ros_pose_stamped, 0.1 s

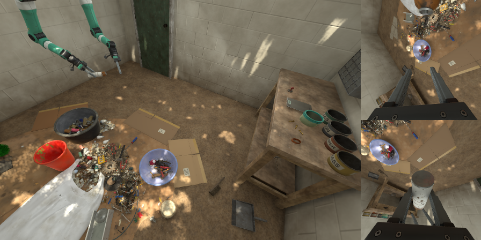R 192 -85 993, 45 42 -79, -68 73 0, 41. L 355 68 1006, 50 -32 -80, -64 49 -60, 50. Base. Camera 1415 -757 1716, -28 61 -74, 88 48 7
right_pose: {position: {x: 0.1916, y: -0.0848, z: 0.9929}, orientation: {x: -0.347, y: 0.880, z: 0.122, w: 0.302}}
right_gripper: {position: 0.0409}
left_pose: {position: {x: 0.3546, y: 0.0684, z: 1.0056}, orientation: {x: -0.426, y: 0.848, z: -0.271, w: 0.160}}
left_gripper: {position: 0.0495}
base: {forward: 0.0000, left: 0.0000, turn_left: 0.000}

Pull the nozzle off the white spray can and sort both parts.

right_pose: {position: {x: 0.1920, y: -0.0851, z: 0.9931}, orientation: {x: -0.347, y: 0.879, z: 0.121, w: 0.302}}
right_gripper: {position: 0.0314}
left_pose: {position: {x: 0.3549, y: 0.0681, z: 1.0057}, orientation: {x: -0.426, y: 0.848, z: -0.271, w: 0.160}}
base: {forward: -0.0535, left: 0.0024, turn_left: -0.020}
